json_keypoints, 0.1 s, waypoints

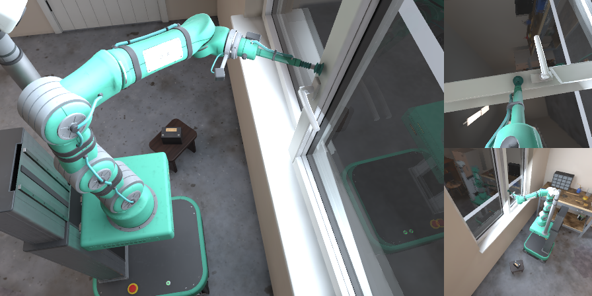R 623 104 1343, 90 -42 -7, -8 0 -100, 40. Camera 307 -402 1980, 7 46 -88, 99 -15 0
{"arm": {"points": [514.2, 154.4, 1352.1, 625.0, 103.8, 1373.2, 620.3, 104.0, 1313.4]}}

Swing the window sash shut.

{"arm": {"points": [538.4, 156.7, 1344.1, 646.2, 103.4, 1373.0, 645.7, 103.6, 1313.0]}}
